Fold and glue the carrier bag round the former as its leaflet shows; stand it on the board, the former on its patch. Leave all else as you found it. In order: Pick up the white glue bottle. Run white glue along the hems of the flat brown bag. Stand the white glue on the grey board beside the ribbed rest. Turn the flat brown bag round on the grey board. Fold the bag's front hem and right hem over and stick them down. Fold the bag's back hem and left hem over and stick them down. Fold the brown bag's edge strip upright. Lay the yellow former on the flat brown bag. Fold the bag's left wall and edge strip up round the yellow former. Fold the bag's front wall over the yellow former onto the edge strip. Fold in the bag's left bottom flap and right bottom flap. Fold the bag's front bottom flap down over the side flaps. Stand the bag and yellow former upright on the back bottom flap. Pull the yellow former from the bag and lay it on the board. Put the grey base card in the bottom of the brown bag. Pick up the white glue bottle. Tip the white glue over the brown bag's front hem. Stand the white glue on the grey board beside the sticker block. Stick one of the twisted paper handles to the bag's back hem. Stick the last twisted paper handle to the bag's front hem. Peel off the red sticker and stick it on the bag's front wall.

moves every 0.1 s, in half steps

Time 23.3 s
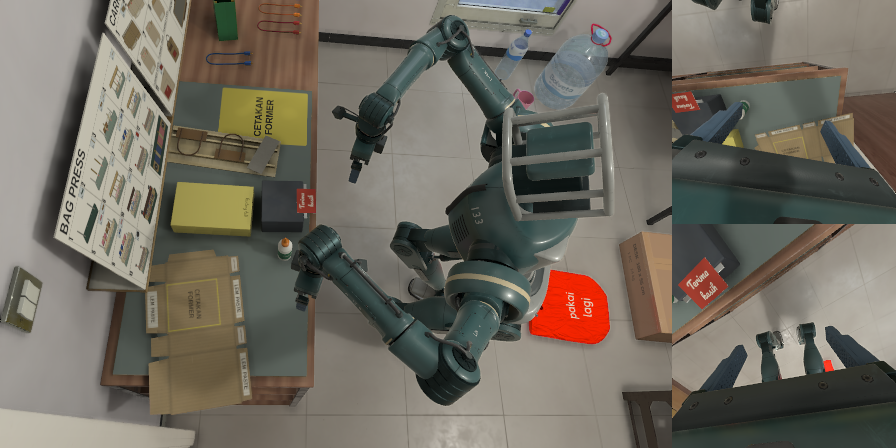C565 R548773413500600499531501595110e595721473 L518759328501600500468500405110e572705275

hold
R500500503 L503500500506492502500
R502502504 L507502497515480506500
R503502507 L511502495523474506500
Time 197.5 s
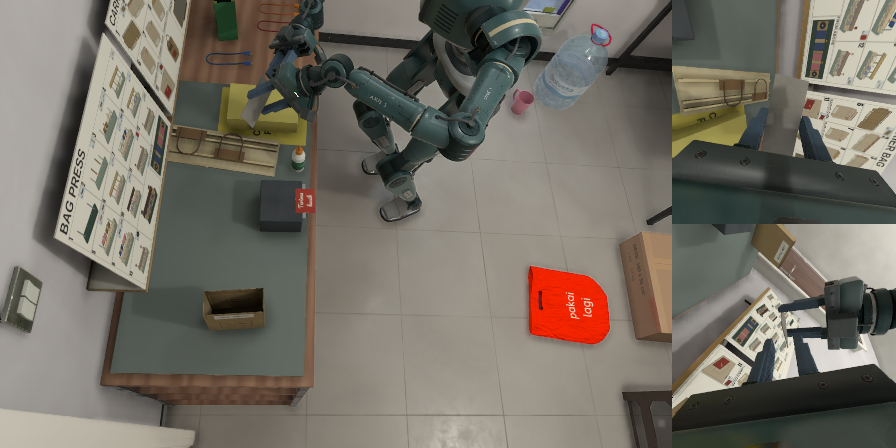C565 R491741450460502408571437468026e520741576 L483743430420561499440421516044e595718400

hold
hold
R495500489503498500497
R489498478503496500500
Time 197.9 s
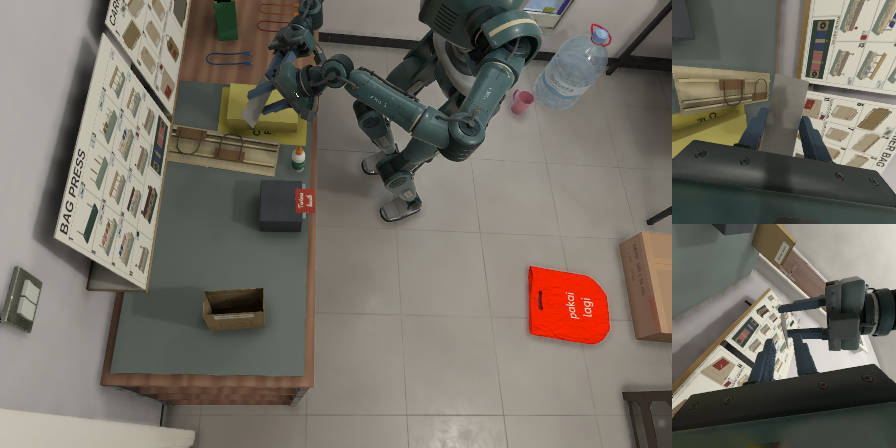C565 R491741449461503408571438468023e520740575 L483743430420560499440421516044e595718400

R487498474504496498497
R486500475504496498497
R487498474504496498497
R488500475506496499500
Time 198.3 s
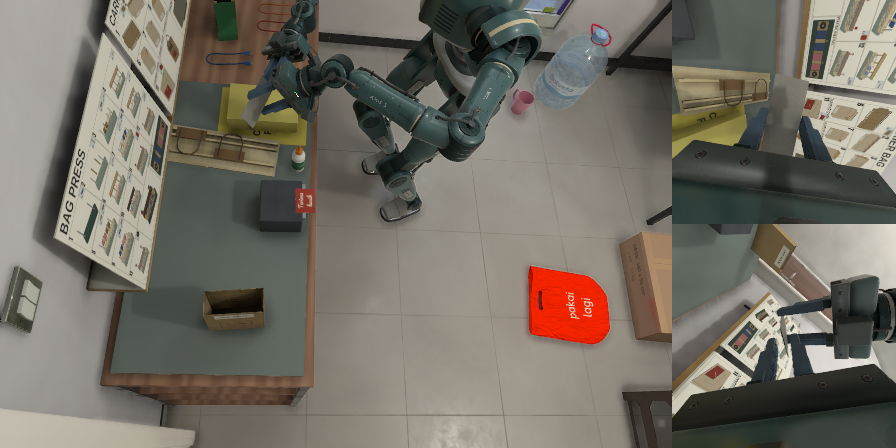C565 R488741443464506407571437468019e519735570 L483743430420561499440421516044e595718400

R493498485
R496500495
hold
R500500500500500500497
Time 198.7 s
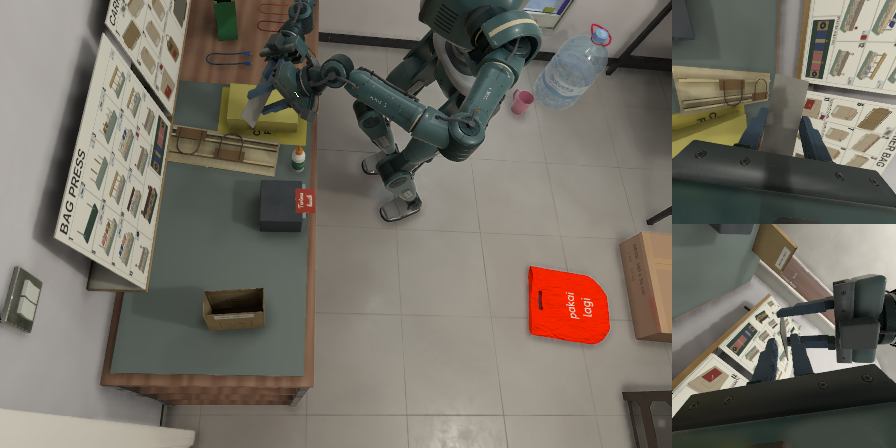C565 R487741442465507407572438468016e519733568 L483743430420561499440421516044e595718400

hold
R500500500500500500497
R500500500
R500500500500500500497
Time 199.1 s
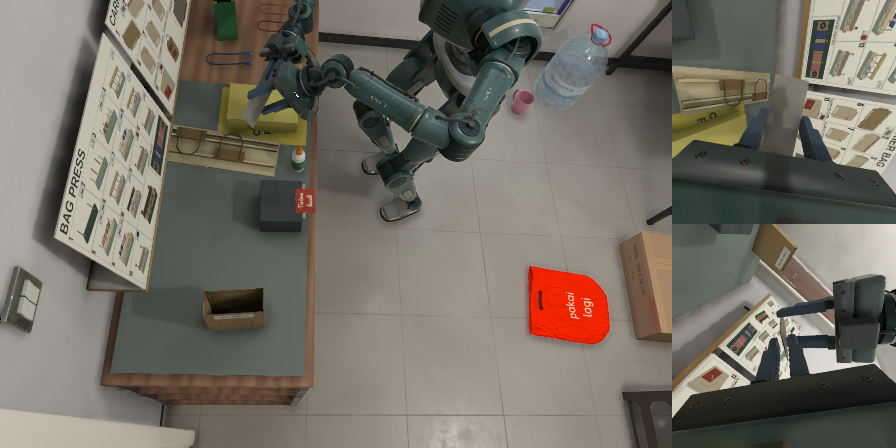C565 R487741442465507407572438468010e519733568 L483743430420561499440421516044e595718400

hold
R500500500500500500497
hold
R500500500500500500497
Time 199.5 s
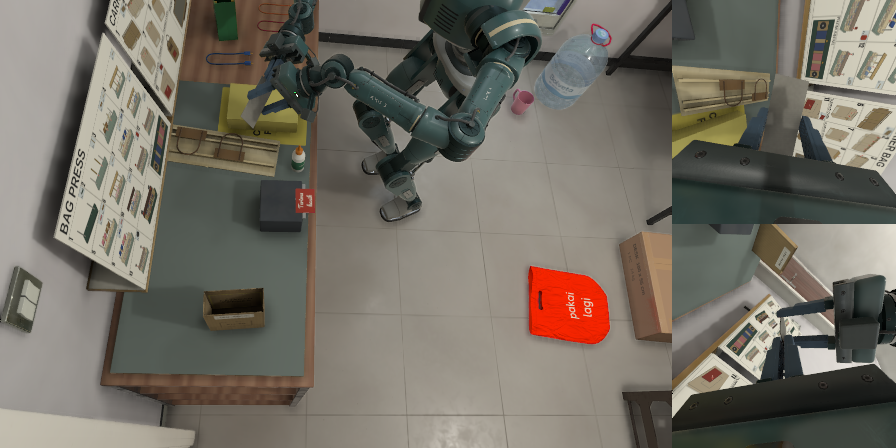C565 R487741442465507407572438468001e519733568 L483743430420561499440421516044e595718400

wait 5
R500500500500500500500
hold
L500500500500500500514
hold
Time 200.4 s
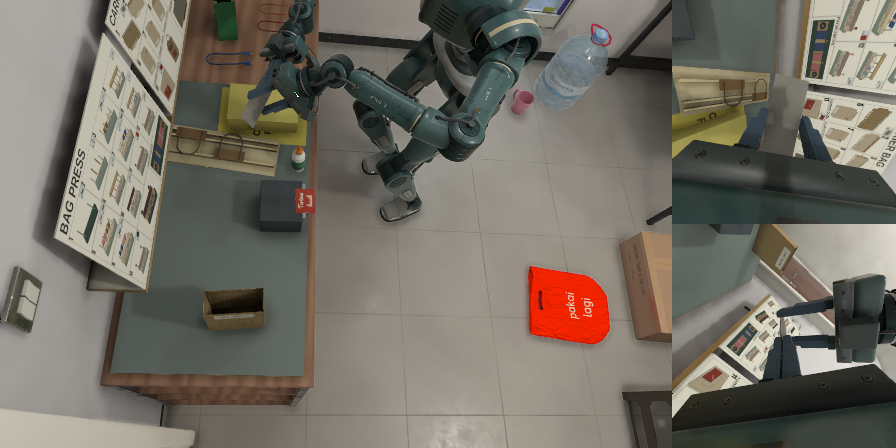C565 R487741442465508407571438468000e519733568 L483743430420560499440421515048e595718400

hold
hold
L500500500500500500511
hold
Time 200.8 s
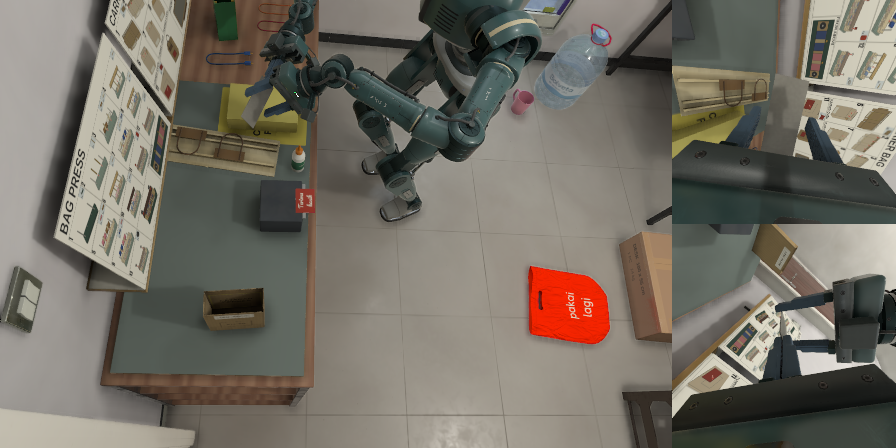C565 R487741442465507407571438468000e519733568 L483743430420560499440421515067e595718400

hold
hold
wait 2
L512486479
L521476463
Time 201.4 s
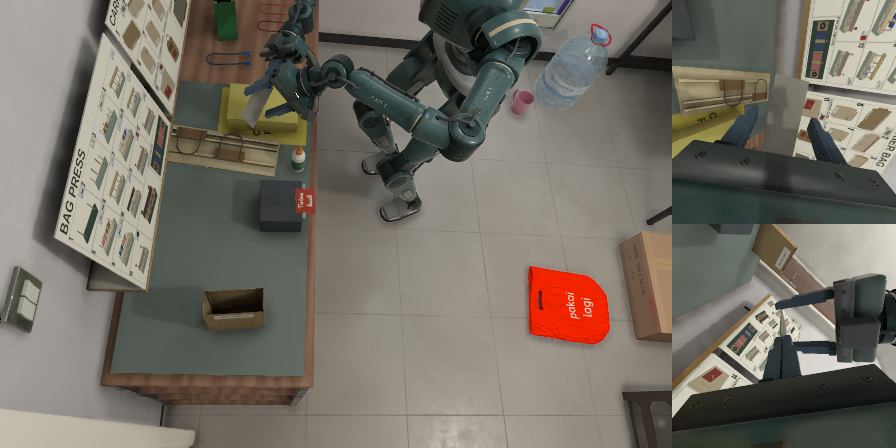C565 R487741442465507407571438468000e519733568 L483743429420560499440421516069e596717399

L517478468
hold
hold
hold
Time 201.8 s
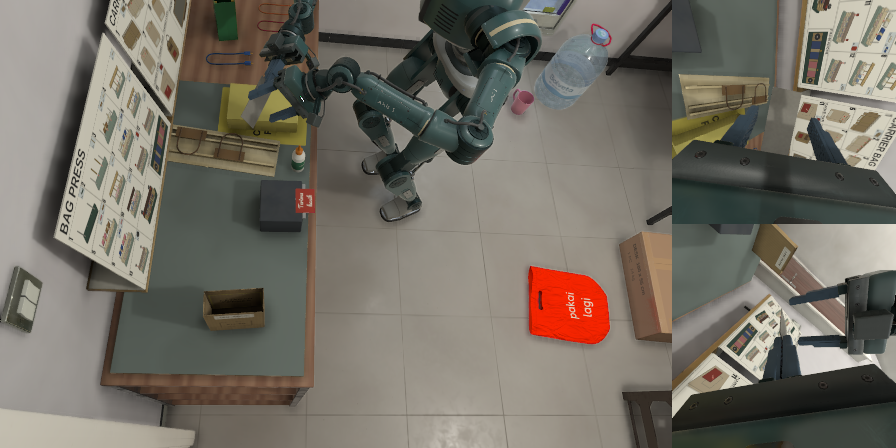C565 R487741442465507407571438468000e519733568 L486740425420560499440421516069e598717398

L513504499487508505500
R500498500 L526508501476514510500
L533516501469516513500
R500498500 L533522501469516513500
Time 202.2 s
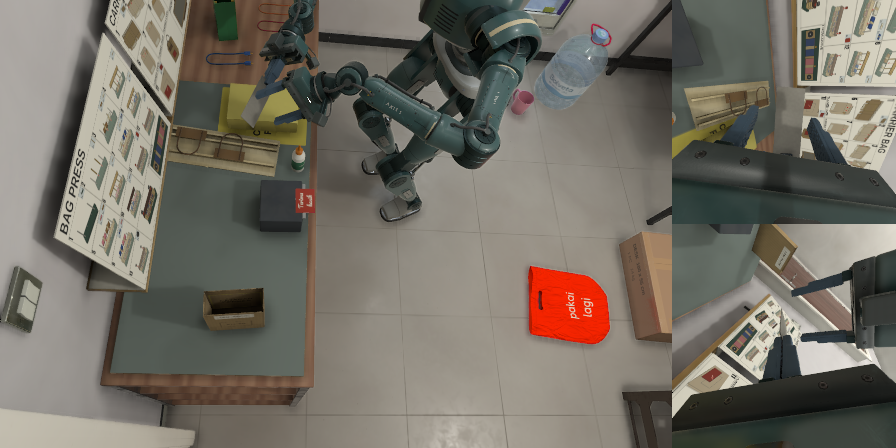C565 R487741442465507407571438468000e519733568 L490741425417555497447421531069e604718395

R497498500501500498500 L535532502469516513500
L539536503469516513500
L541542504469516513500
L541548504468514511500
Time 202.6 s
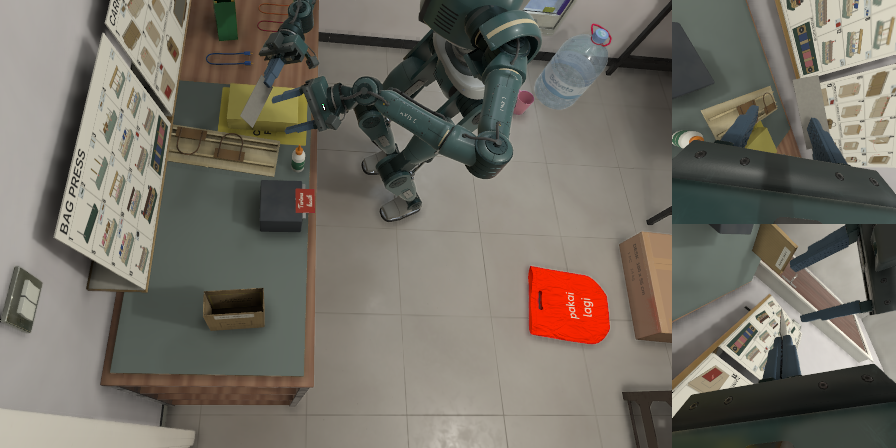C565 R487740442465508407571437468000e519731568 L498748426412546496459427554069e612723392

R500498500 L541556504468514511500
L541560504468514511497
L544564504468514511497
L544568504468512511500
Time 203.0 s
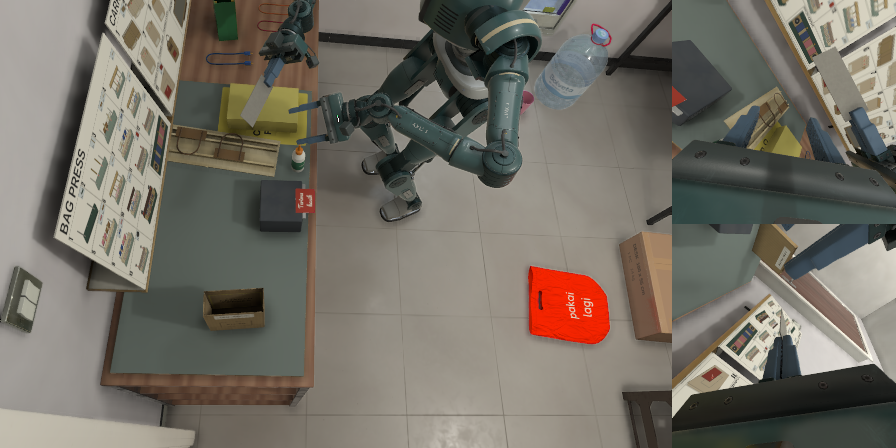C565 R487740442465508407571438468000e519731568 L507761427408538495471439574066e621729391

L541570504468512511500
L538572505466512510500
L537574504466512510500e520528502
L534574504465510512500e512528504
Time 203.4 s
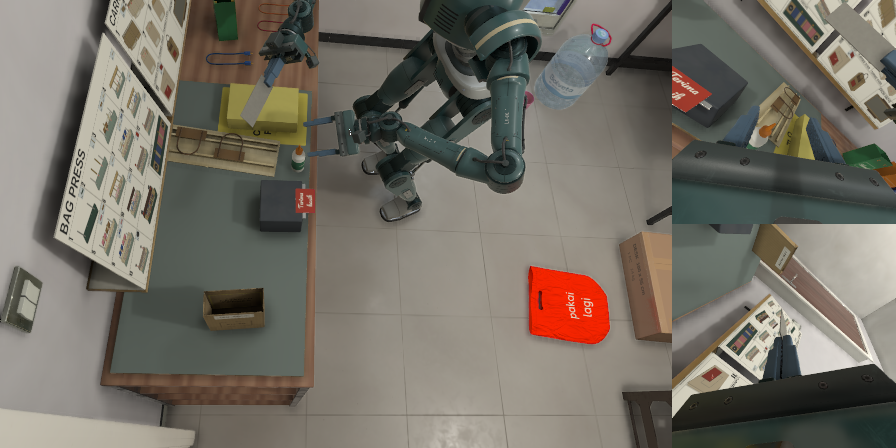C565 R487740442465508407571438468000e519731568 L515776428405530495482457588066e627736391

R500502500 L529574503466510513500
L524572504468510511500
L518566503466510510500
R501502498 L509560504465510512500
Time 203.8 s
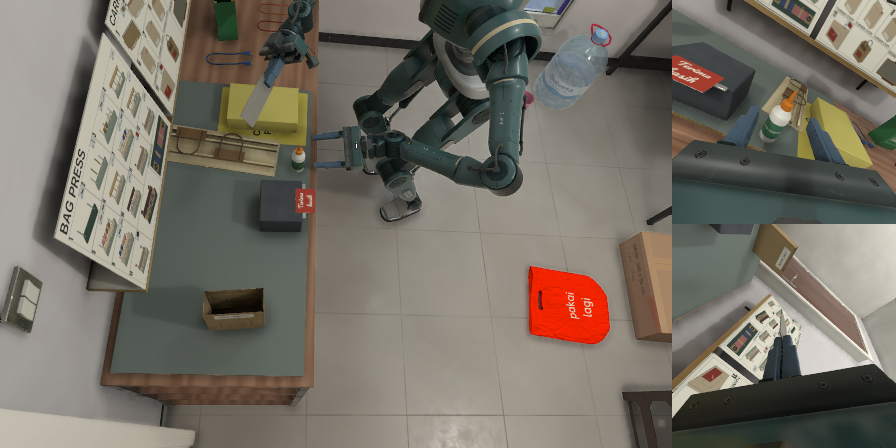C565 R487740442465508407571438468000e519731568 L521791429402521496491478597066e628743392

R503502500 L499552502465510512500
R503502500499500502500 L492542501468508511500
L493522500478504507500
L497508500492502501500
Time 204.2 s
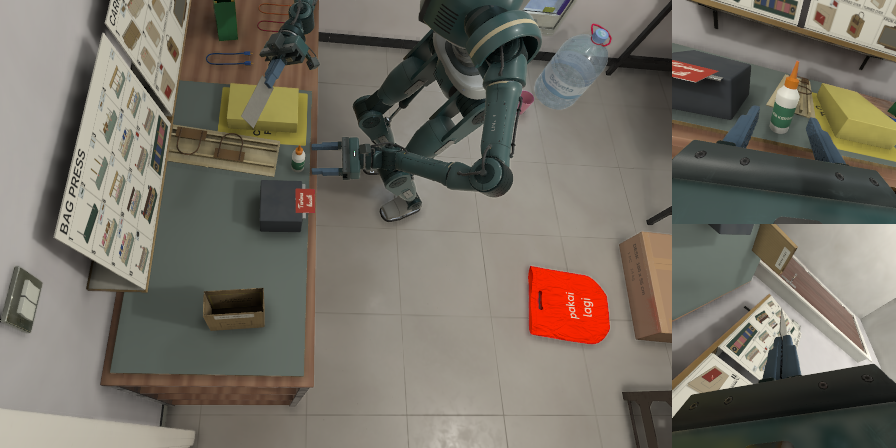C565 R487741442465508407572438468000e519733568 L520800429401513498498499600066e624749395

hold
hold
L478502500500500500495
L457504499500500500492
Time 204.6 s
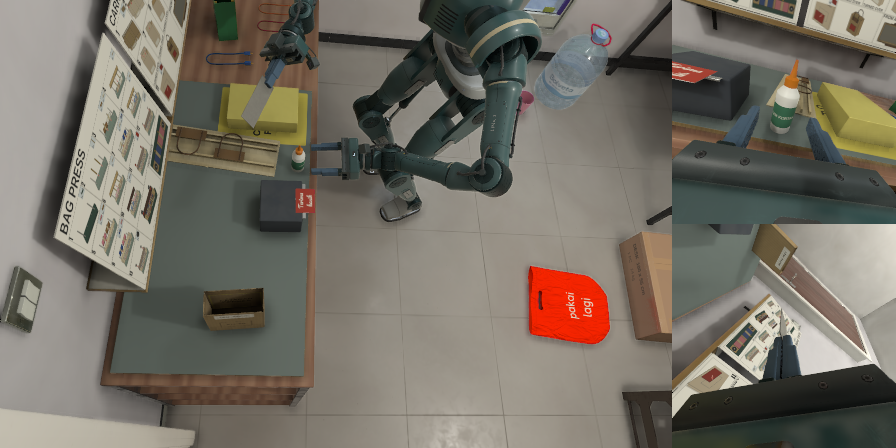C565 R487741442465507407572438468000e519733568 L519800429401513498498500600063e624750395

L447506499
L448506498500500500496
R500500500 L450506499
L451506500e459506513
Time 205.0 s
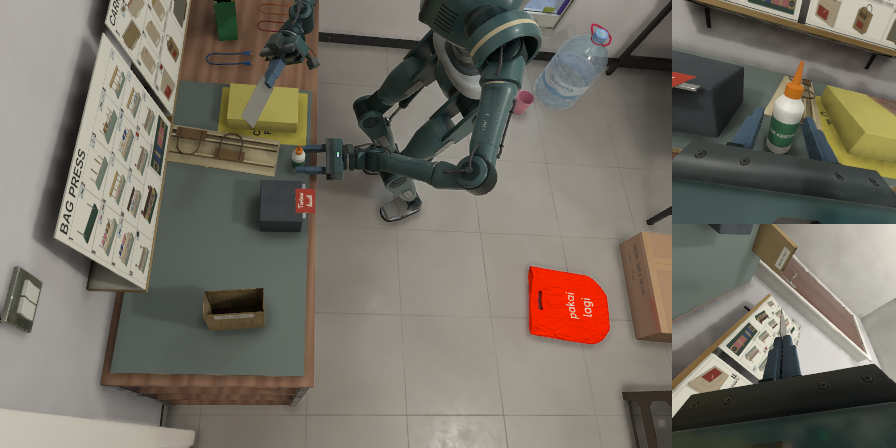C565 R487741442465507407571438468000e519733568 L508801429401513498498500600054e616753397

L468504500
hold
hold
L502500501
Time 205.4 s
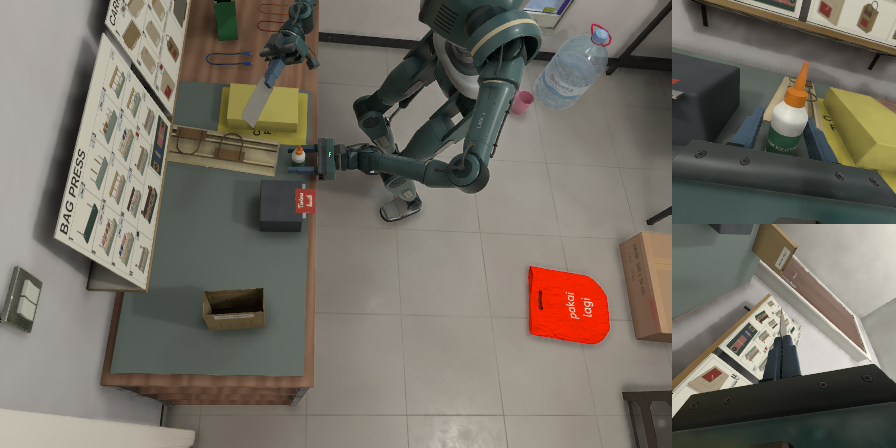C565 R487741442465507407571438468000e519733568 L504802429401513498498500600054e612753398

hold
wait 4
L502500501500500500495
hold
L500500500
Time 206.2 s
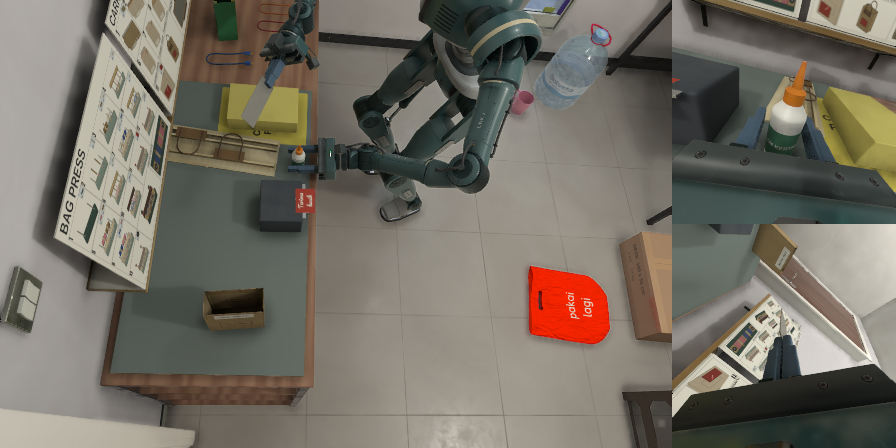C565 R487741442465507407571438468000e519733568 L504802429401513498498500600049e612753398

L498500499500500500495
hold
L500500500500500500495
hold
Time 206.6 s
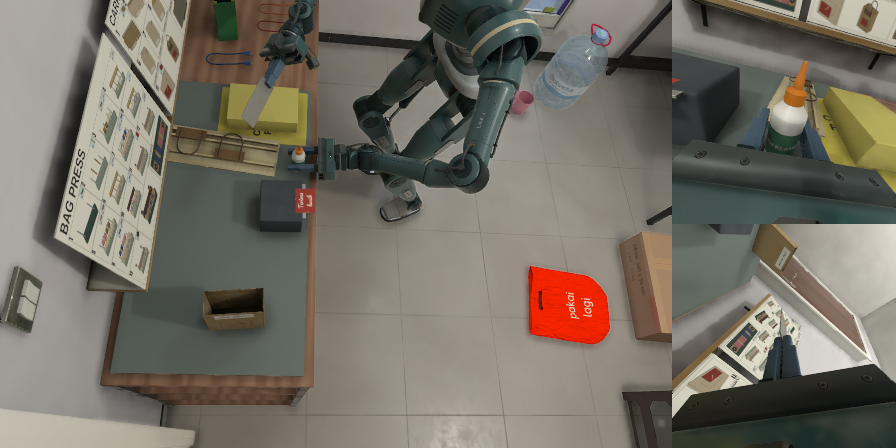C565 R487741442465507407571438468000e519733568 L504802429401513498498500600039e612753398

L500500500500500500495
hold
L500500500500500500495
hold
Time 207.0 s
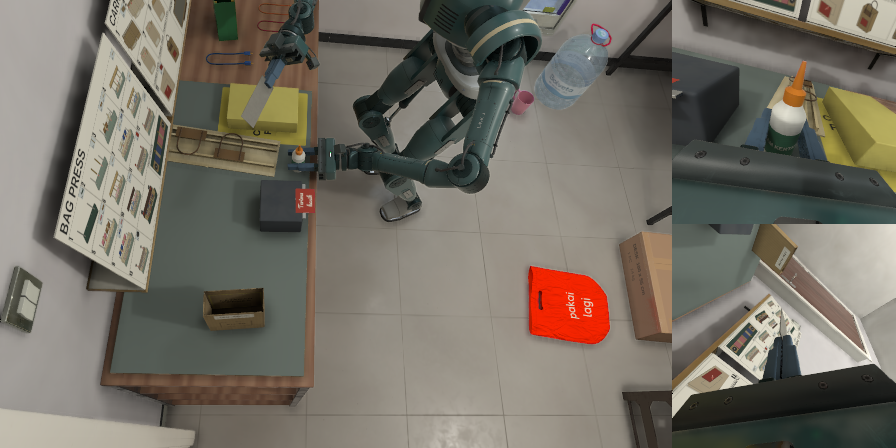C565 R487741442465507407571438468000e519733568 L504802429401513498498500600034e612753398

L500500500500500500495
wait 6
L500482500
L500464500
L500468500
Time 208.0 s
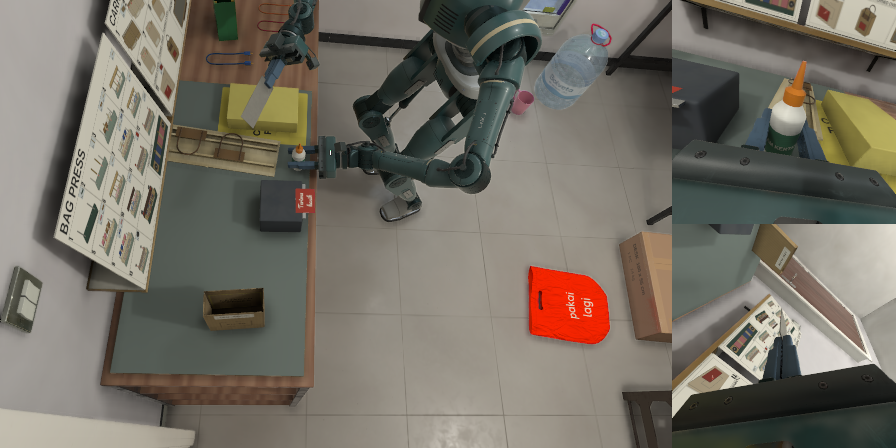C565 R487741442465507407571438468000e519733568 L504798429401513498498500600034e613751397

hold
hold
hold
L500464500
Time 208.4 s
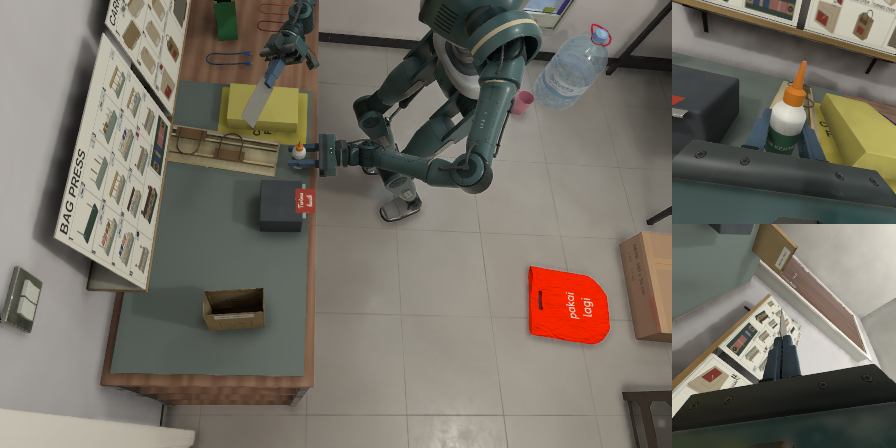C565 R487741442465507407571438468000e519733568 L504797429401513498498500600034e613751397

L500430500
L500410500
L500416500
L500428500
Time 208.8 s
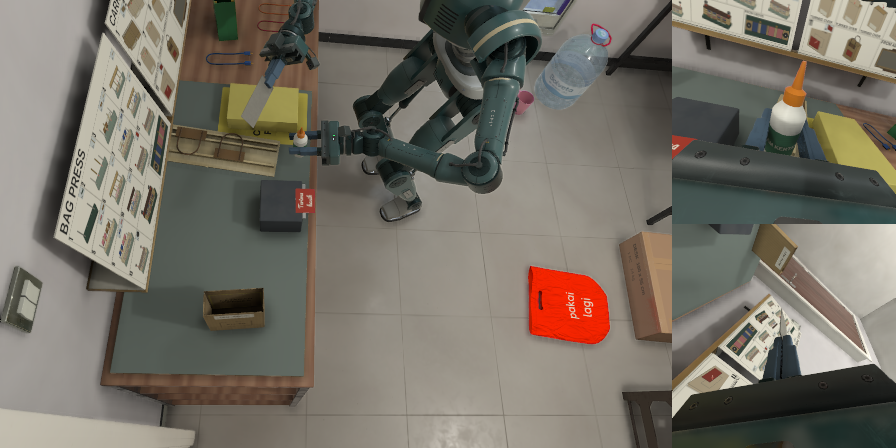C565 R487741442465507407571438468000e519733568 L504779429401513498498500600034e617743394

L500446500
L500470500
hold
hold
hold
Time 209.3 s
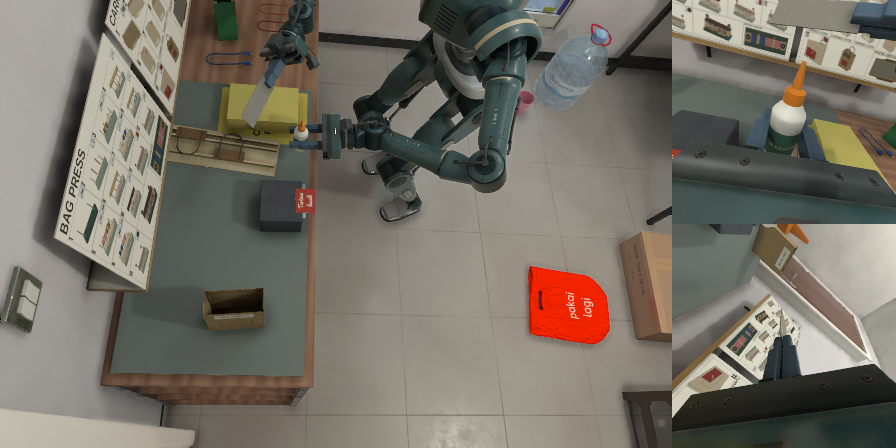C565 R487741442465507407571438468000e519733568 L504774429401513498498500600034e618740393

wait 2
B501501500
B502504501
B504507502
B506510502
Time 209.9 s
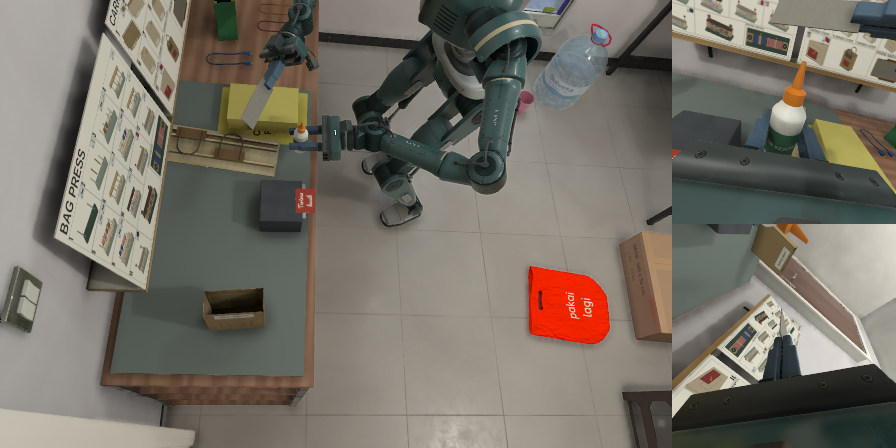C565 R487741440465507407572438468000e519733566 L504774427401513498498500600034e618740391

B508513503
B509516504
B510518504
B512521504
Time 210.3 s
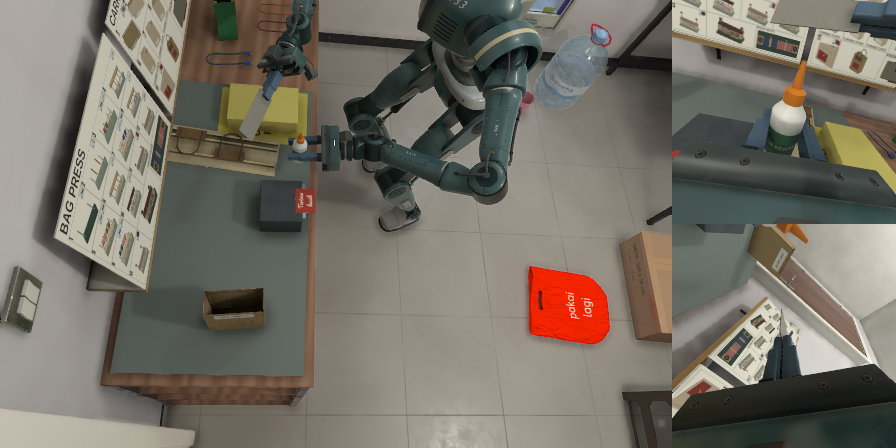C565 R487741431466507406572438469000e517733558 L503774419401513497497500600034e618740384

B514523505
B515526506
B516528507
B517530507
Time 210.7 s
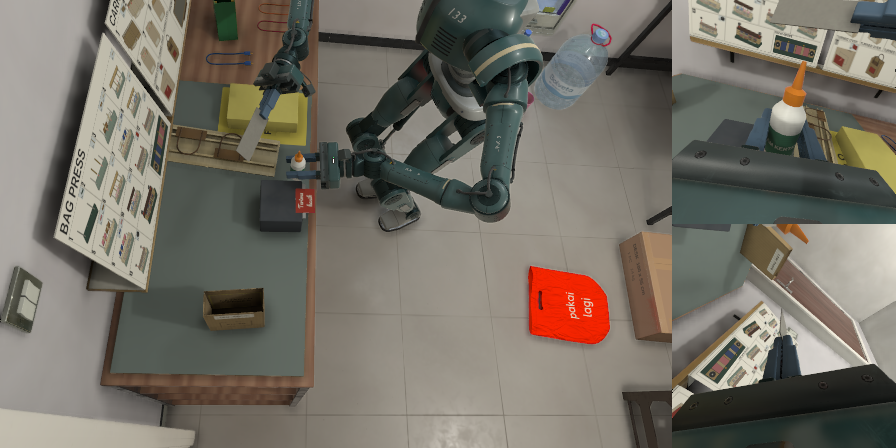C565 R486741417467507406572438470000e514733544 L503774405401513495495500600034e618740372

B518532507
B519534508
B520536508
B521537509
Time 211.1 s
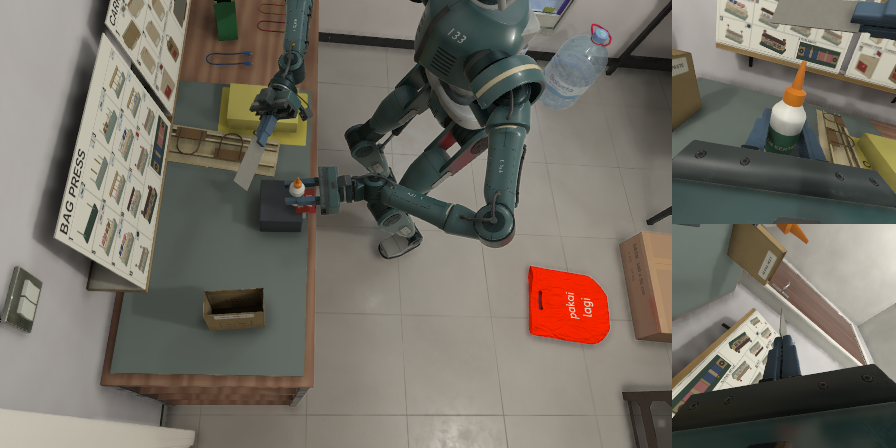C565 R485741398469507405573438472000e511733525 L503774386401513493493500600034e618740356

B522538509
B523539509
B523540509
B523541509
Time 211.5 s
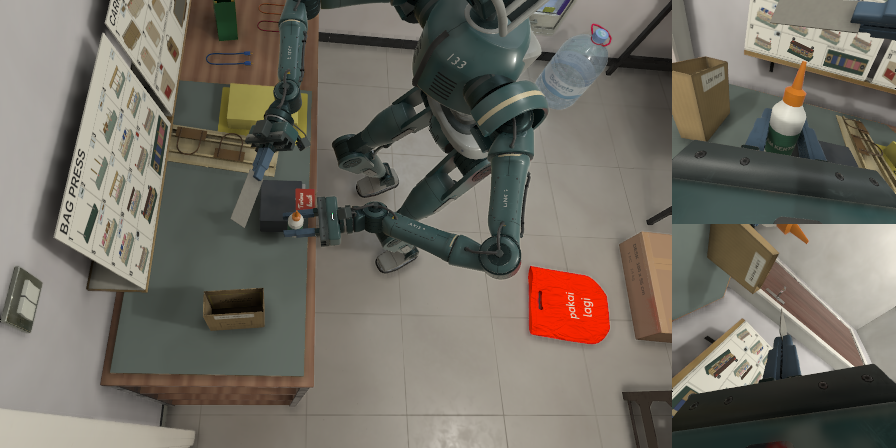C565 R485741376472507404574438474000e507733504 L503774364401513490490500600034e619740337

B524542509
B524542509
B524542510
B523541510
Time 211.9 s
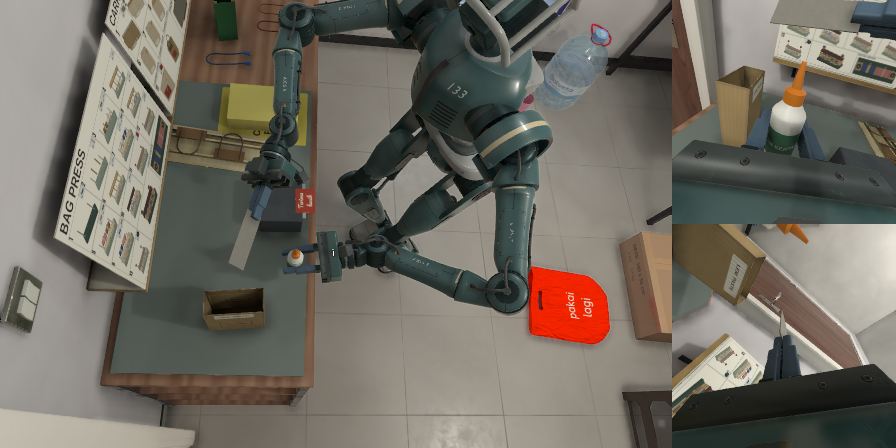C565 R485741352475508404574438476000e504733481 L503774341402513488488500599034e621740317

B523541510
B523541509
B523540509
B522539509
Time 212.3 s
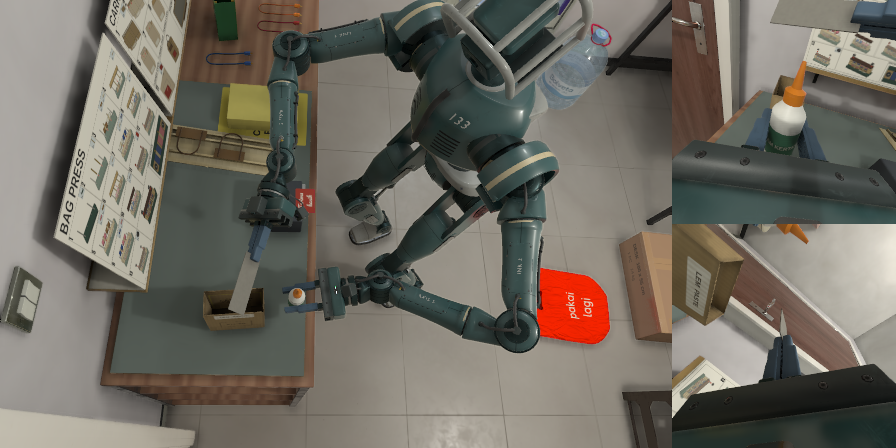C565 R487741329477508403575438478000e502733458 L505774319402513485485500599034e623740298

B522537509
B521536508
B520535508
B519533507
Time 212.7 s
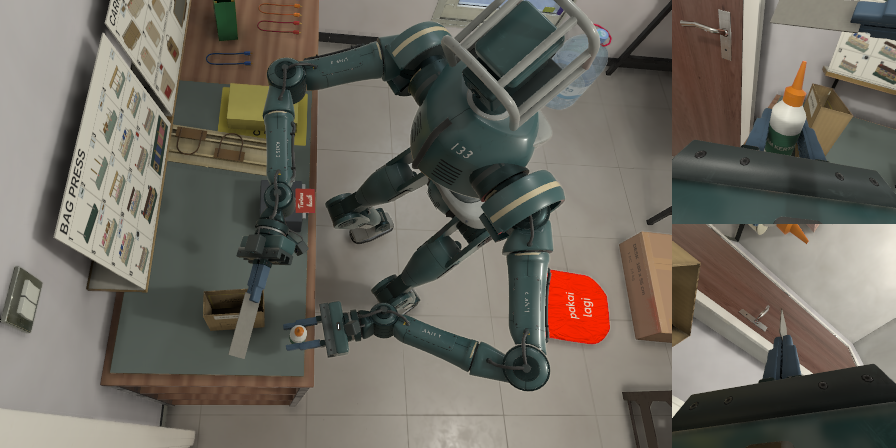C565 R488741309480508402576438479000e500733438 L507774298402513483482500598034e625740281

B518531507
B516529506
B515527506
B514524506
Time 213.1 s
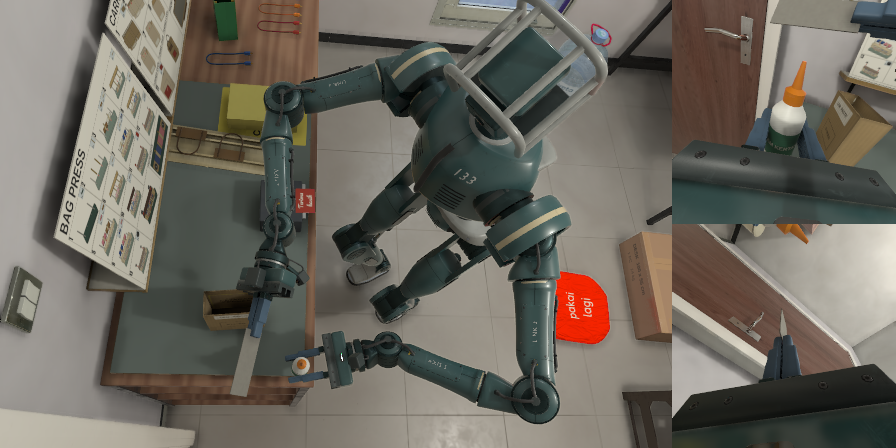C565 R490741292481508402576438481000e499733422 L508774282403513481481500598034e627740267

B513521505
B511519504
B509517504
B508514504
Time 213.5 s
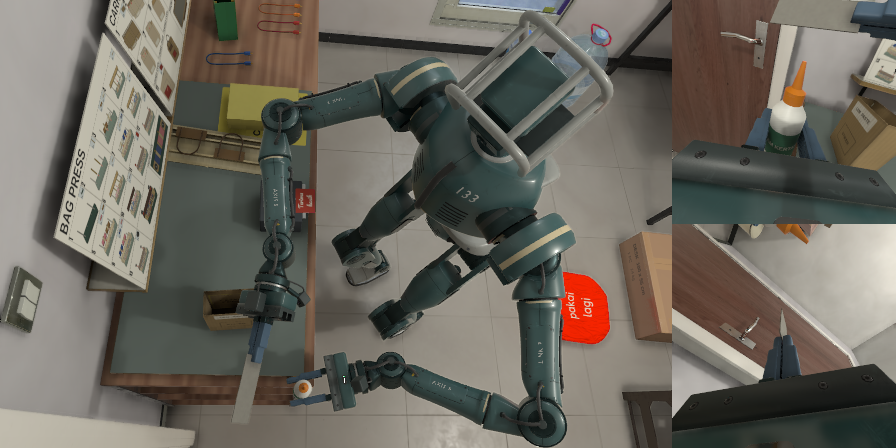C565 R491741281483508402576438482000e499733411 L510774271403513479479500598034e629740258

B506511503
B505508502
B503505501
hold
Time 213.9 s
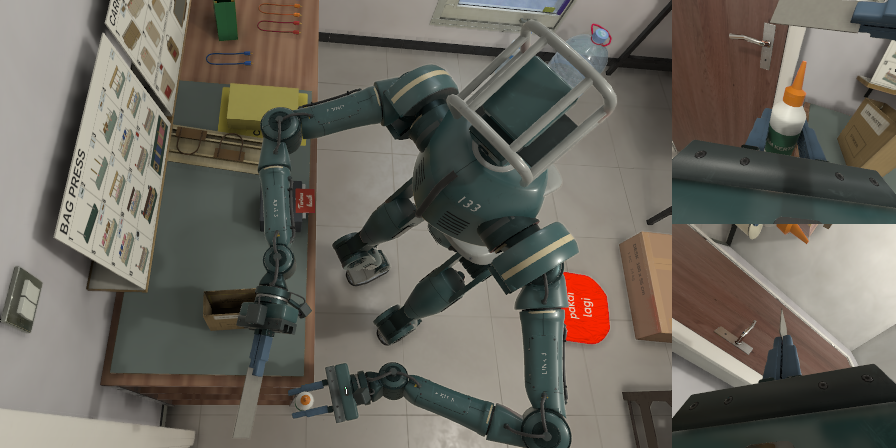C565 R492741276483508402576438482000e498733405 L511774266403513479479500598034e629740253

hold
hold
R532504503504506488500 L503504500
R563510505509512477500 L504508498
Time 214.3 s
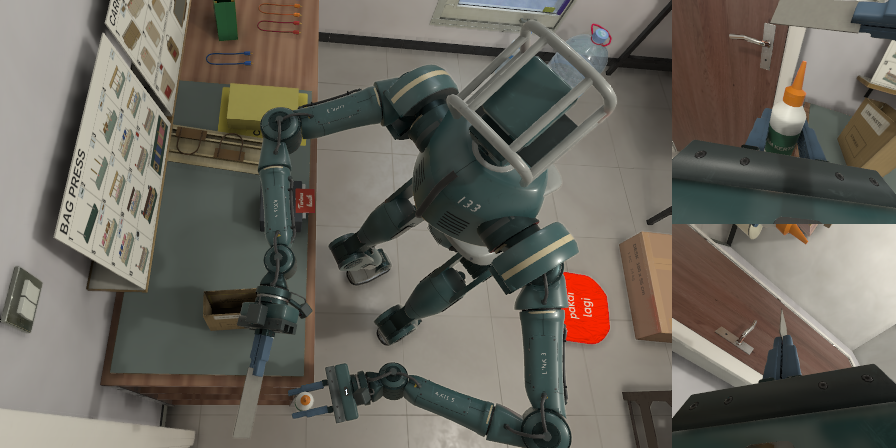C565 R493741276482509402574436481000e498732406 L511774266403513479479500598034e629740253

R568510514513514470500 L504510498
R547508523515516469500 L503508500
R527506531516518467500 L500506500
R518504534517518468500 L501502498
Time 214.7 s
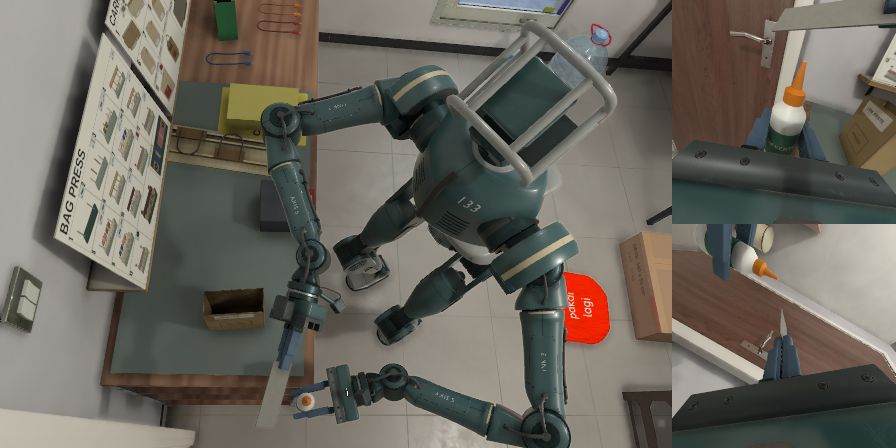C565 R505743280475523406555424466000e498726405 L511776266403513479479500598034e630741254

R509500536518518471500 L501502498
R501500537518518471500
R494498537518520471500
R489498536518520471500
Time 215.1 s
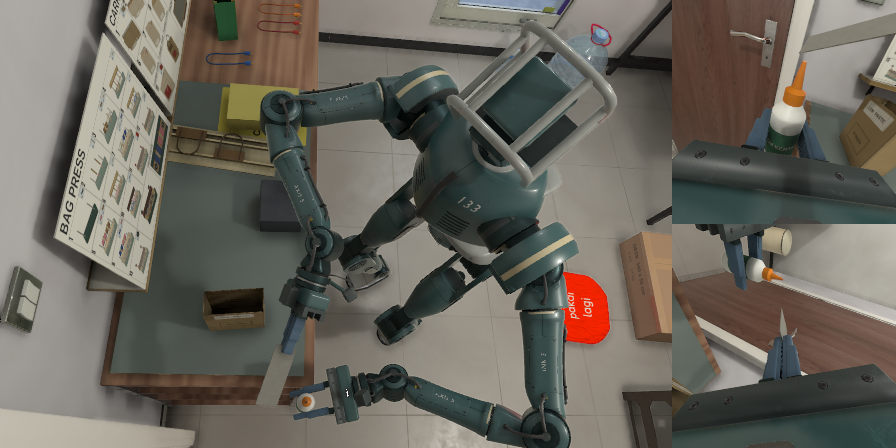C565 R505743288470541414533420450000e498719407 L511776266403513479479500598034e630741254

R486498537518520471500
R482498536520520472500
R479498537518522474500
R478496536520522475500
